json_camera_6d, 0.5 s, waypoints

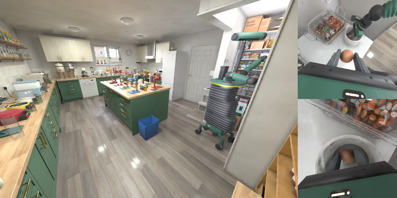R 1611 212 1246, 37 89 27, -17 35 -92, 42. L 1717 -112 1338, -24 95 -19, -91 -15 39, 44. Base. Camera 1530, 0 -93 -36
{"right": {"position": [1.611, 0.212, 1.246], "rotation": [0.915, -0.293, -0.277, -0.167, 0.350, -0.922], "gripper": 0.042}, "left": {"position": [1.717, -0.112, 1.338], "rotation": [-0.345, -0.265, -0.900, -0.908, -0.150, 0.392], "gripper": 0.044}, "base": [0.000, 0.000, 0.000]}

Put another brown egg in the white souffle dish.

{"right": {"position": [1.611, 0.212, 1.246], "rotation": [0.915, -0.293, -0.278, -0.168, 0.350, -0.922], "gripper": 0.054}, "left": {"position": [1.717, -0.113, 1.338], "rotation": [-0.346, -0.264, -0.900, -0.908, -0.149, 0.392], "gripper": 0.043}, "base": [0.000, 0.000, 0.000]}
